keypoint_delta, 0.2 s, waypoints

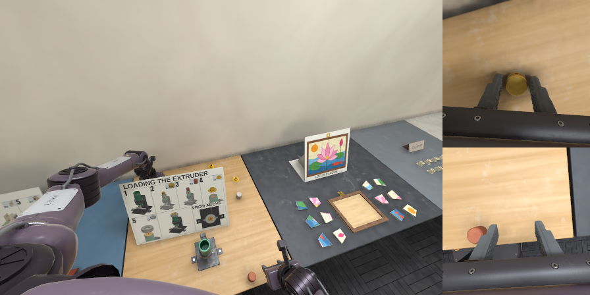R 191 744 115, -9 93 35, 97 0 25, 52. L -353 798 497, 1 98 17, 100 0 -7, 39. Base. Head 14 45. Camera 822, 0 71 71, 100 0 0

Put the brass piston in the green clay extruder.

R500500500 L500499501462501502540501496 B500500500 E500501
